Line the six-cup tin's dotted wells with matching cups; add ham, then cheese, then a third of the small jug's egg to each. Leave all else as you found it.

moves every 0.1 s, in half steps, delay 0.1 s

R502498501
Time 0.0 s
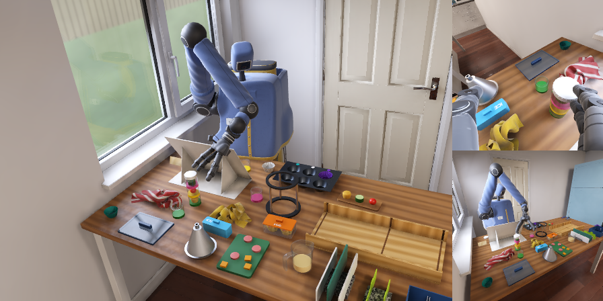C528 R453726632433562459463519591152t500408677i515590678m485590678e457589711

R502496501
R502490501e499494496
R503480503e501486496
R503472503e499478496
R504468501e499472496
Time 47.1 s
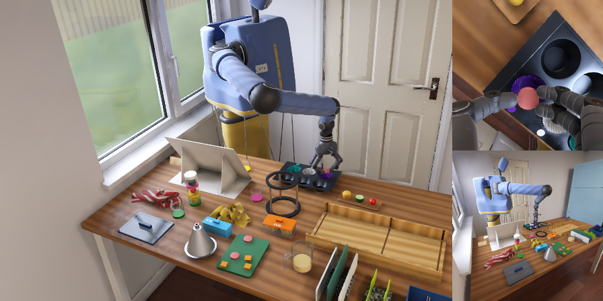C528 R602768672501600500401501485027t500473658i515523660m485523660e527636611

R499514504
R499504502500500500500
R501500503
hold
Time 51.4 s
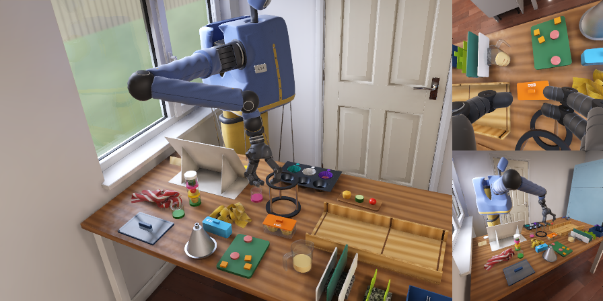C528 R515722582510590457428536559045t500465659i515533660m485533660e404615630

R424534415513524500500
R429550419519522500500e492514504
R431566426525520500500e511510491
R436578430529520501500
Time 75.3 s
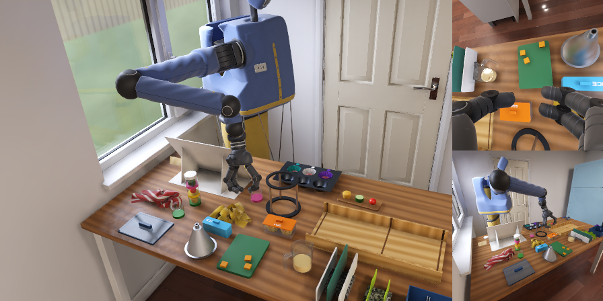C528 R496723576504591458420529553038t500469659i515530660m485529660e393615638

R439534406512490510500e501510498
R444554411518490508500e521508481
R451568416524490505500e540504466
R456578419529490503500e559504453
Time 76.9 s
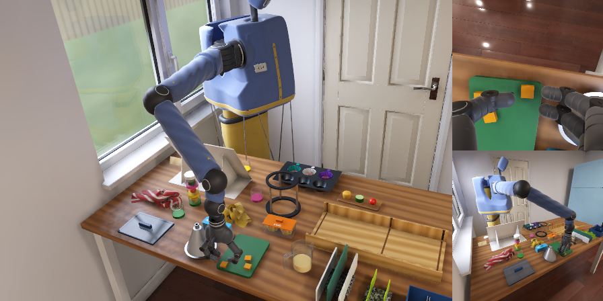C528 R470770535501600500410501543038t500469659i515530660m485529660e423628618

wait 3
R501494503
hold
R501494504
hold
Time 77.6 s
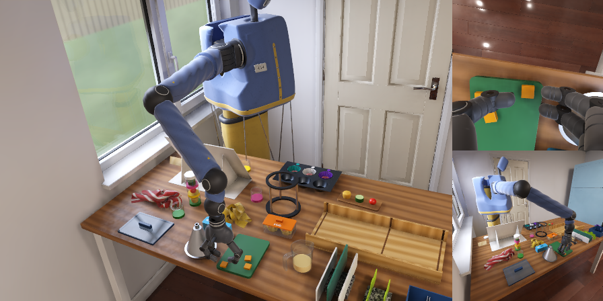C528 R470769535501600500410501543038t500469659i515530660m485529660e423628618

hold
hold
R499502502
R501510503
R501518503
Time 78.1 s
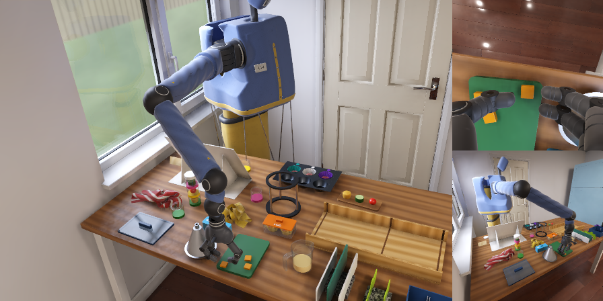C528 R470771535501600500410501543038t500469659i515530660m485529660e423628618

R501524503
R501522504
R501514504
hold
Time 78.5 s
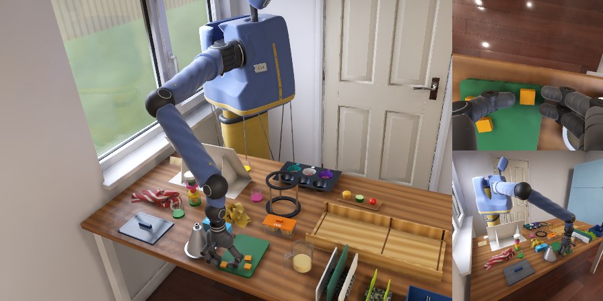C528 R470776535501600500410501543038t500469659i515530660m485529660e424631618

hold
R501496503
hold
hold
hold
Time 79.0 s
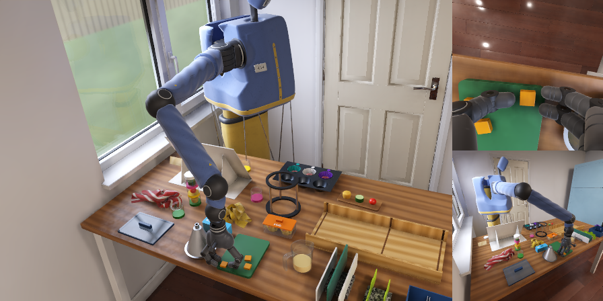C528 R470776535501600500410501543038t500469659i515530660m485529660e425631617

Rt500508500i500492500m500492500
Rt500512500i500488500m500488500
Rt500511500i500488500m500488500
Rt500508500i500489500m500490500
Rt500495499i500500499m500500499
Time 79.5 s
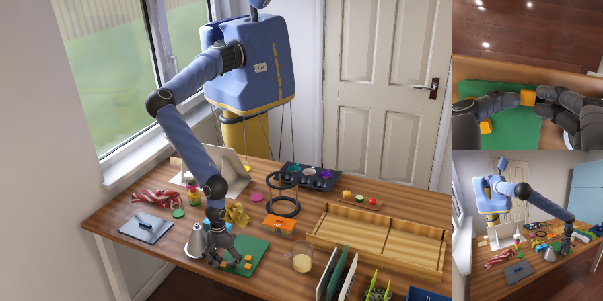C528 R470776535501600500410501543019t500478659i515520661m485520661e425631618

Rt500496498i500500498m500500498
hold
Rt500503499i500497499m500497499
Ri500497500
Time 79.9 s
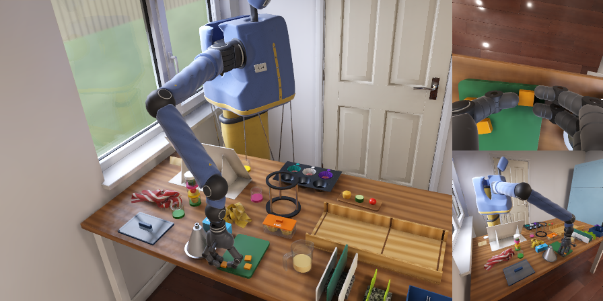C528 R470776535501600500410501543022t500475658i515520659m485519659e425631617

Rm500497500
R501490504
R501480504
R504464508496500501500
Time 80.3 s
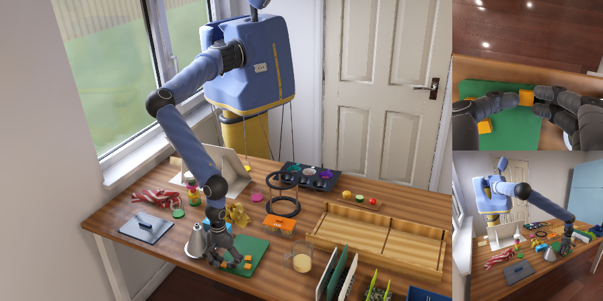C528 R470776535501600500410501543019t500476658i515518660m485518660e424631618

R512446514492498500500m500498500
R519428525489498501500
R525414533485498502500
R533404542479496500500
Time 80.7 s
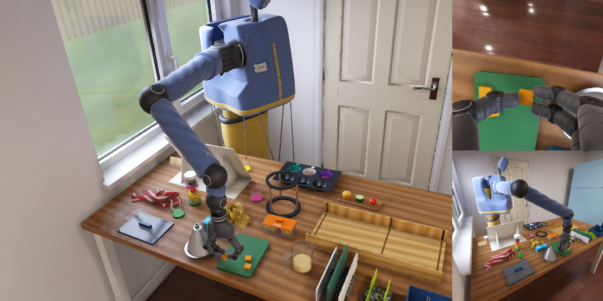C528 R473763539500600493409503542018t500477659i515518660m485517660e413624623

R543396551475494500500
R549394557473494500500
R552398560473494500500e451482537
R557406566473492500500e464484528
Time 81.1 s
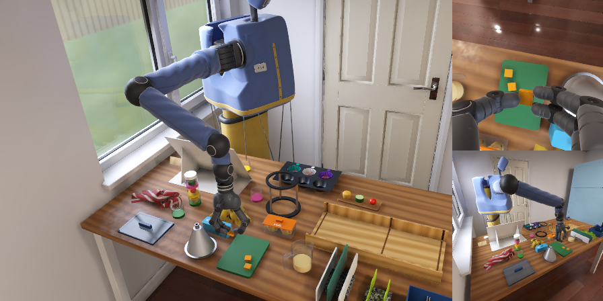C528 R482743548501597475408510537018t500477659i515518660m485517660e402620631

R564420570477492499500e474486521
R568438576484490499500e491490508
R574454580488490498500e505488497
R579470583494490498500
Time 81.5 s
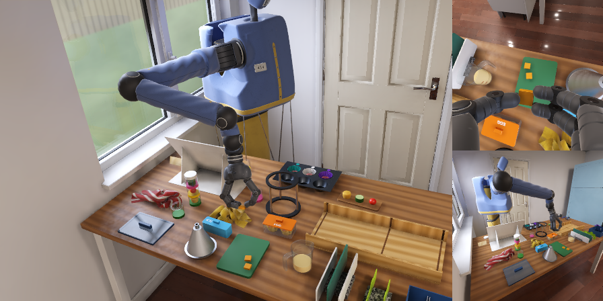C528 R497724564505590457406518528018t500477659i515518660m485517660e397615635

R585482591499488497500
R590492595501488498500e543486469
R590498595503488499500e551488464
R592498596505486497500e563488461
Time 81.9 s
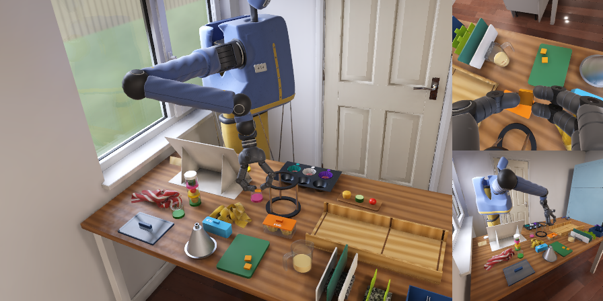C528 R513721581509589456404520520018t500477659i515518660m485517660e404613630

R592500596505486497500e564486461
R590498593505486497500e571490461
R593496592504488495500e582486461
R593498592504488495500e590488461
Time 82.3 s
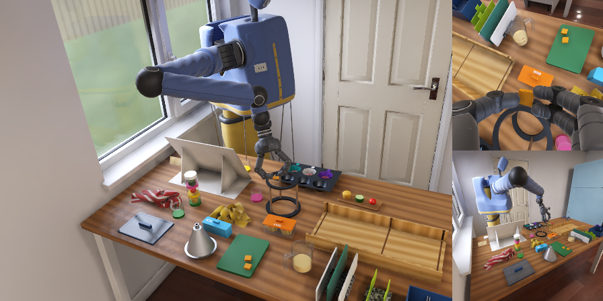C528 R536721603516590459403522510018t500477659i515517660m485517660e426608618

R595498593506486495500e593488464
R595498591506486495500
R596498589506486495500
R594502588506486495500e606498475
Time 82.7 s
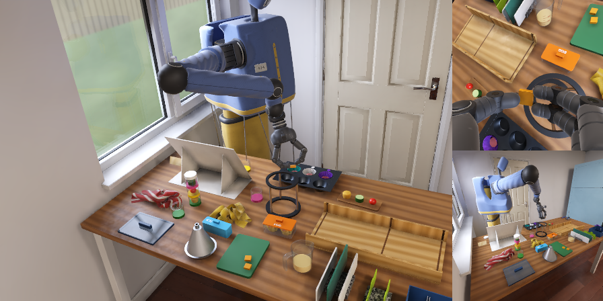C528 R555721621522590463403524502018t500477659i515517660m485517660e445605611

R590508587507488498500e612498478
R586518586508488500500e612510483
R581530582511488504500e612520489
R574544578514490509500
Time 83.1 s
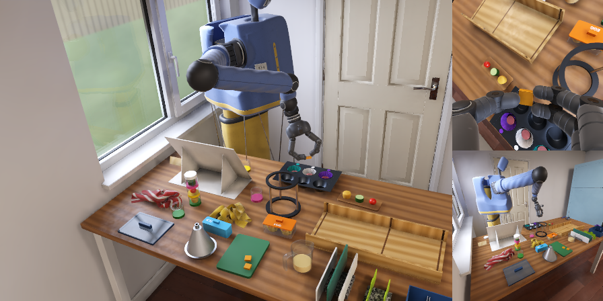C528 R575724639526592470404526494018t500477659i515517660m485517660e474604606

R567560575517490514500
R559574571518490516500t500503499i500499500m500497499
R554586569519492521500e601562504
R549590564519492521500e597564512
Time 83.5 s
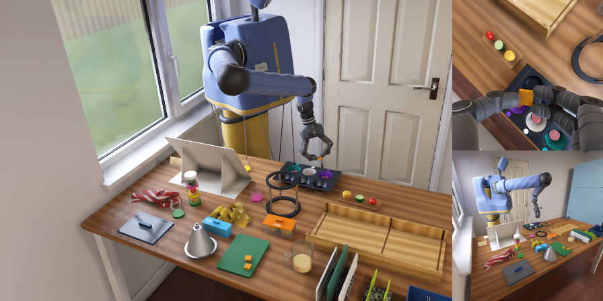C528 R590737656519597482402517489018t500477659i515517660m485517660e501612606

R543588556517494518500e582570513
R532580546514496515500e562566511
R525568535512496510500e544554512
R516562528508496507500e531550510
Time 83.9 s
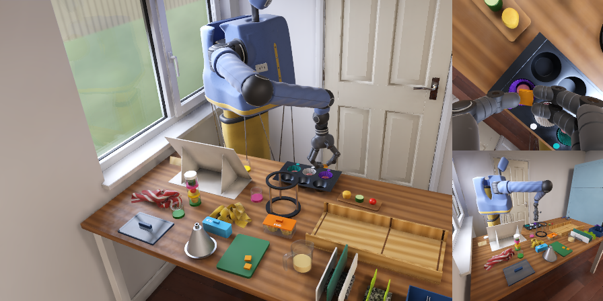C528 R599757668505600496401504486018t500477659i515517660m485517660e521626609

R512544514505498504500e517540507
R506530508
R501518504
R499510504
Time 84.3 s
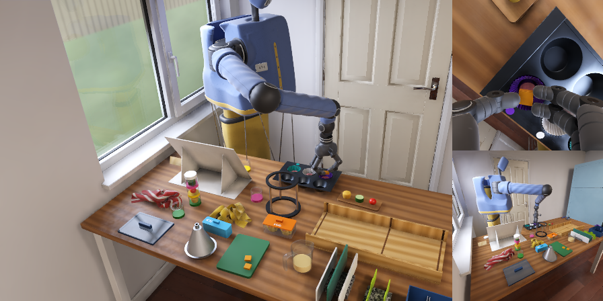C528 R602769672500600500401501485018t500477659i515517660m485517660e527635611

hold
hold
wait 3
R502498501
R502500501
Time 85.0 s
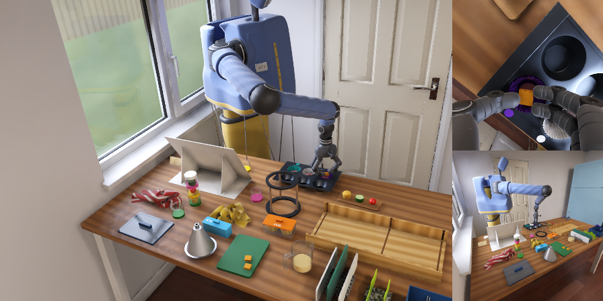C528 R601770672501600500401501485018t500477659i515517660m485517660e527636611

hold
hold
hold
R499496502t500501499m500498499
R499494502t500499500i500499500m500499500
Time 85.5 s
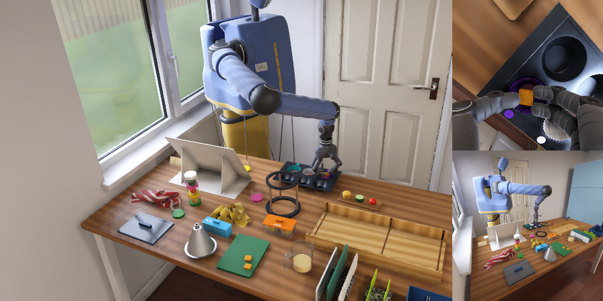C528 R602770671501600500401501485018t500477659i515517660m485517660e527636611

R501494503t500498500i500502500m500502500
R501494504t500497500i500504500m500504500
R501494504t500496500i500506500m500506500
R499492502t500493500i500511500m500511500
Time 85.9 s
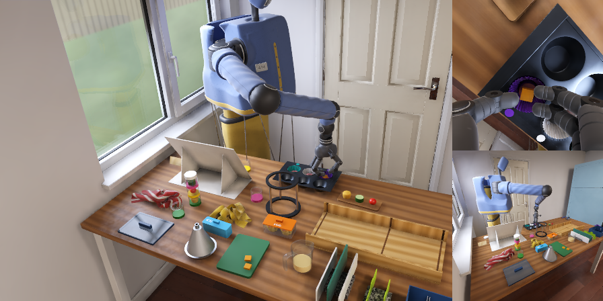C528 R602769671501600500401501485023t500474659i515520660m485519660e527635611

R498486499t500495500
R497474497498500499500
R490458491495502496500
R483444482492502493500
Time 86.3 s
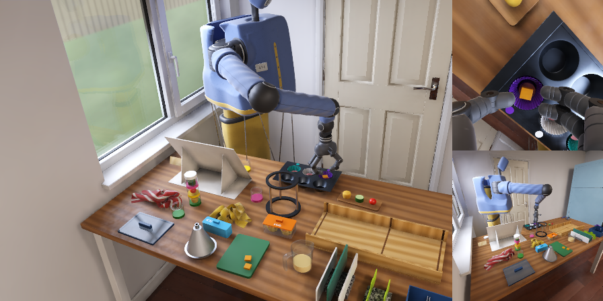C528 R601765670502600499401502485038t500469659i515529660m485529660e526633610

R476426469489502488500
R468412461486504485500e426434483
R459402450483504482500e409426484
R455400444481504479500e391430487
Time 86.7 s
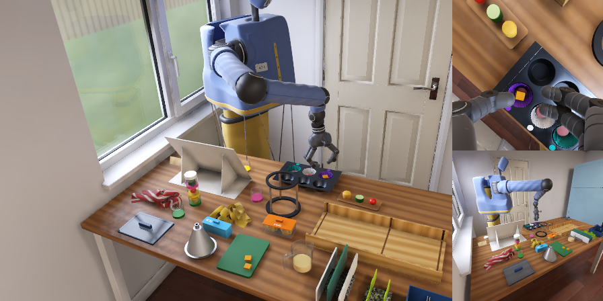C528 R595748662512599490401510487038t500468659i515530660m485529660e514621607

R451406436479506481500
R444418430480506483500
R439430426483506486500
R434446423486508491500e370478507
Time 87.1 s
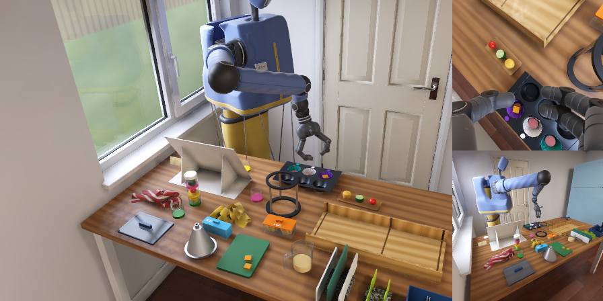C528 R583729647525594475403523488038t500468659i515530660m485529660e489608605

R428464417489510496500e368486513
R422476413489510501500e367498517
R419486410491510503500e369506522
R416494407494510506500e376512526
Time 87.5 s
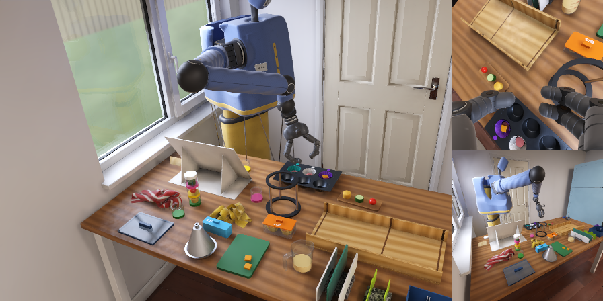C528 R564721624525590465403524494038t500468659i515530660m485529660e454604609

R414498406494510506500e384516531
R415498404494510506500e389514534
R417498405494512505500e396518537
R417496405494512505500e409520536
